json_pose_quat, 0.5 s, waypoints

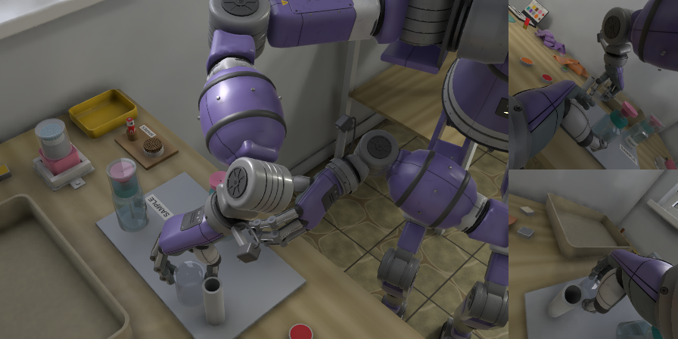R 569 -375 61, 0 0 -100, 34 -94 0, 41, tips 16 19 124, 24 75 125, 6 74 125, -10 40 64. L 413 -335 80, 32 -90 -31, -94 -34 0, 69, tips 15 -5 124, 21 -88 126, 4 -89 125, -13 -89 121. Base. Camera 959 -62 769, -63 -32 -70, -45 89 0
{"right": {"position": [0.569, -0.375, 0.061], "rotation": [0.001, 0.985, 0.173, 0.001], "gripper": 0.041, "thumb": [0.016, 0.019, 0.124], "index": [0.024, 0.075, 0.125], "middle": [0.006, 0.074, 0.125], "ring": [-0.010, 0.040, 0.064]}, "left": {"position": [0.413, -0.335, 0.080], "rotation": [0.340, 0.662, -0.465, 0.479], "gripper": 0.069, "thumb": [0.015, -0.005, 0.124], "index": [0.021, -0.088, 0.126], "middle": [0.004, -0.089, 0.125], "ring": [-0.013, -0.089, 0.121]}, "base": [0.000, 0.000, 0.000]}

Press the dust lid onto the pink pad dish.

{"right": {"position": [0.563, -0.376, 0.097], "gripper": 0.024, "thumb": [0.019, 0.058, 0.110], "index": [0.022, 0.054, 0.120], "middle": [0.006, 0.054, 0.118], "ring": [-0.010, 0.040, 0.060]}, "left": {"thumb": [0.015, -0.006, 0.124], "index": [0.021, -0.089, 0.125]}}
